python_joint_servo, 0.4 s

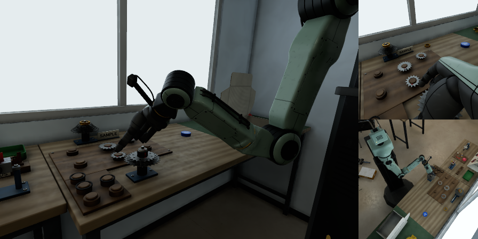R joints -87 7 115 -44 -97 109, 263 498 117, 19 59 -78, 92 -40 -7, 54, tips 19 6 149, 20 107 150, 8 53 90, -14 49 80. Torso joints 642. Base. Camera -327 555 331, 91 -35 -23, -34 -94 6
arm.servo_j([-1.523, 0.123, 1.999, -0.773, -1.696, 1.908])
arm.gripper.move(0.054)
arm.move_thumb(0.019, 0.006, 0.149)
arm.move_index(0.020, 0.107, 0.150)
arm.move_middle(0.008, 0.053, 0.090)
arm.move_ring(-0.014, 0.049, 0.080)
torso.move(0.642)
base.move(0.000, 0.000, 0.000)

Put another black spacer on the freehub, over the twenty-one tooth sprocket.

arm.servo_j([-1.573, 0.223, 1.738, -0.847, -1.580, 2.056])
arm.gripper.move(0.033)
arm.move_thumb(0.019, 0.019, 0.149)
arm.move_index(0.020, 0.093, 0.150)
